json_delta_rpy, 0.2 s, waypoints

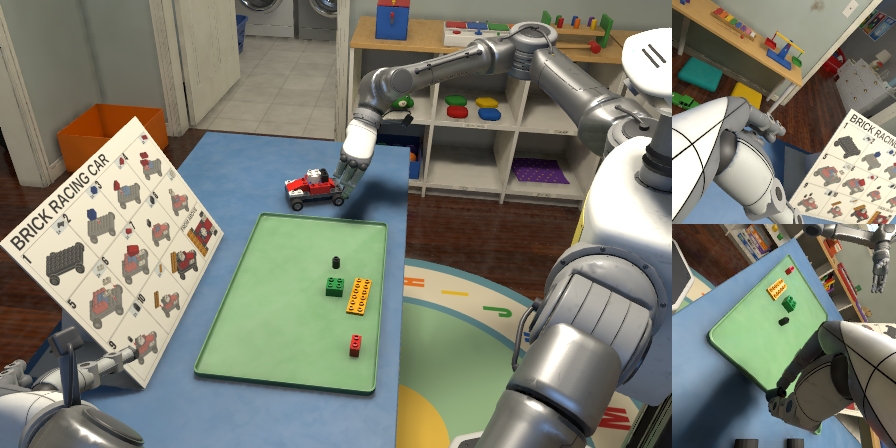R 621 -141 833, 29 13 -95, -38 92 1, 3, tips 16 38 134, 17 65 135, 7 49 68, -11 46 60. L 537 578 996, 47 -79 -40, -77 -58 26, 104, tips 9 10 133, 25 -112 135, 6 -113 135, -11 -113 131. Camera 88 778 1459, 43 -71 -56, -85 -53 2

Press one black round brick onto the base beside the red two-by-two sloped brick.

{"right": {"position": {"x": 44.8, "y": -45.1, "z": 10.0}, "rotation": {"roll": 0.0, "pitch": -0.3, "yaw": -15.8}, "grip": 0.00, "thumb": {"thumb_x": 0.2, "thumb_y": 7.1, "thumb_z": -2.3}, "index": {"index_x": 1.0, "index_y": -7.8, "index_z": -2.2}, "middle": {"middle_x": -0.1, "middle_y": -0.5, "middle_z": 0.5}, "ring": {"ring_x": -0.5, "ring_y": 0.5, "ring_z": 0.0}}, "left": {"position": {"x": 0.0, "y": 0.9, "z": -0.6}}}
